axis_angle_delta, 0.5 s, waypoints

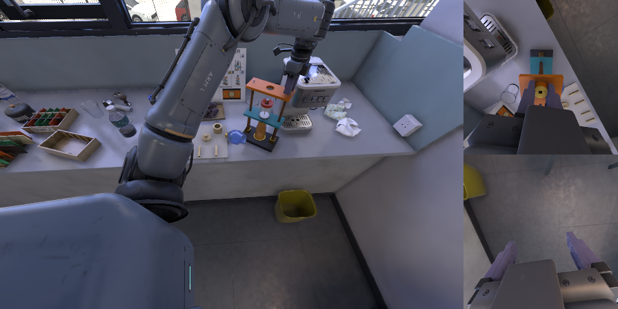R 532 -253 947, 0 0 -100, 0 -100 0, 94. L 513 630 1339, 1 0 -100, -77 -64 -1, 23. Base. Head 81 55. Camera 172 72 1718, 9 57 -82, 99 -16 0

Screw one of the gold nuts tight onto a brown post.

right position: -0.2 -0.2 0.0; rotation: -0.66 0.75 0.05 0.2
left position: -0.5 -0.2 -1.5; rotation: -0.01 0.02 -1.00 26.4; gripper: 1.4
base: 0.0 0.0 0.0
head: -0.1 0.0
